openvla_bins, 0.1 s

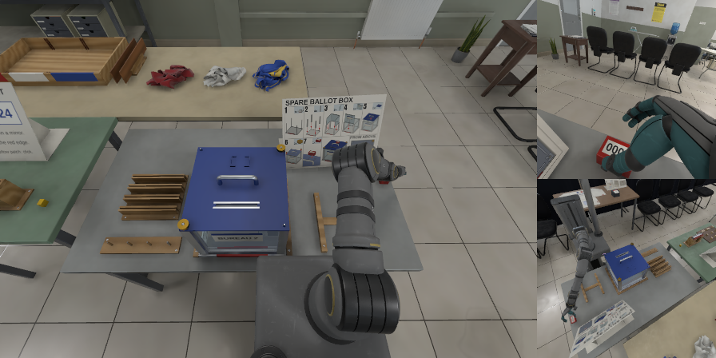R 499 -35 933, 4 -2 100, 100 6 -4, 56, tips 13 5 105, 18 74 106, 4 74 105. Base. Head 0 56. Camera 819, 0 -56 -83

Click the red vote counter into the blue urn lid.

128 128 128 128 128 128 179 128 128 128 128 128 128 128 128 128 128 128 128 128 128
